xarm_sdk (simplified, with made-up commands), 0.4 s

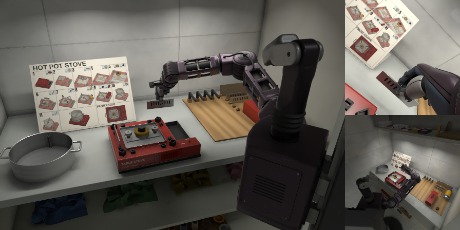R 605 -304 123, 7 -6 -100, 78 -62 9, 0, tips 13 34 105, 20 46 105, 6 45 106, -8 34 48, -18 34 43. Base. Camera -28 599 643, 47 -75 -47, -84 -54 1
arm.set_servo_cartesian([605.2, -303.7, 123.2, 174.8, -0.1, 51.5])
arm.set_gripper_position(0)
arm.move_thumb(12.6, 34.0, 104.6)
arm.move_index(20.0, 45.5, 105.1)
arm.move_middle(5.7, 45.3, 105.6)
arm.move_ring(-8.2, 34.4, 48.0)
arm.move_little(-18.1, 33.9, 43.3)
base.move(0.0, 0.0, 0.0)

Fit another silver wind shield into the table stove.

arm.set_servo_cartesian([630.2, -195.3, 133.2, 174.8, -0.1, 52.1])
arm.move_thumb(13.5, 44.3, 100.9)
arm.move_index(19.1, 41.5, 103.7)
arm.move_middle(5.1, 40.0, 103.2)
arm.move_ring(-8.3, 34.1, 48.6)
arm.move_little(-17.8, 33.9, 43.3)
